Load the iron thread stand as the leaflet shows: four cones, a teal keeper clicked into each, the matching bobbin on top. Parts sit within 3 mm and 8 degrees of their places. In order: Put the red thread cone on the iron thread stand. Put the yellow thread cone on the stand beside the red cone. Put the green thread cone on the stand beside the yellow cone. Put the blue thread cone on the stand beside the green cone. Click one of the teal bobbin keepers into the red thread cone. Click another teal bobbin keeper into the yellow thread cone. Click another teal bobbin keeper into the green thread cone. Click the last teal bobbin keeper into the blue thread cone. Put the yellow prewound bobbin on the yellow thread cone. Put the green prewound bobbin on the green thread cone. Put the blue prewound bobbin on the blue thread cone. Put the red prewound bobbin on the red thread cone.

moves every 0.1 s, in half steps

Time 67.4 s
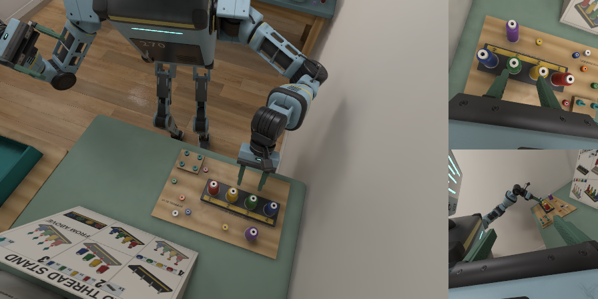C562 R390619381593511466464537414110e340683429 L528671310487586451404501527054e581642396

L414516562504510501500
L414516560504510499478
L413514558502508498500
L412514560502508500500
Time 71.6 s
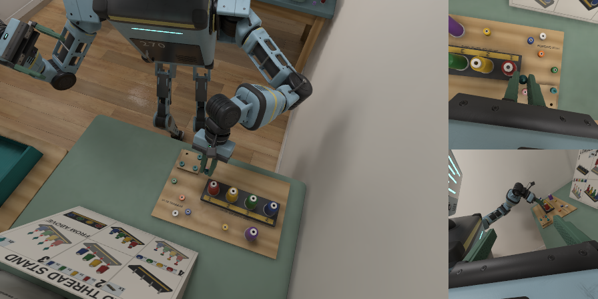C562 R390619381593511466464537414110e340683429 L499668316481589458409500541016e566645383

L538492451498498500500
L524506469
L511508486
L503504497
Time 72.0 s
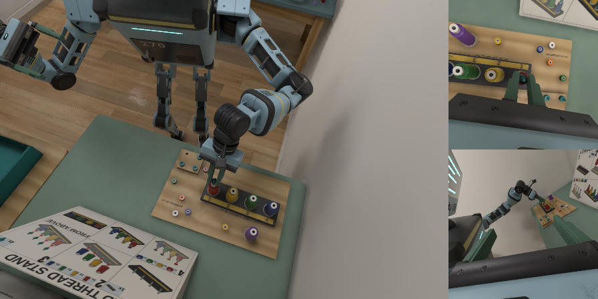C562 R390619381593511466464537414110e340683429 L503669311482589458408500540016e567644383

hold
hold
L498506500
L498510500
L500514500
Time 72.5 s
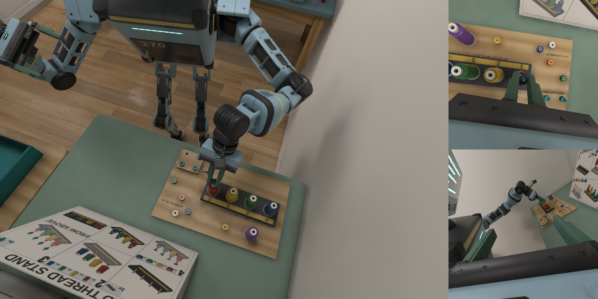C562 R390619381593511466464537414110e340683429 L503670311482589458408500540016e566645383

L500514500e502498500
L500514500
L500512500
L500520502502500500500
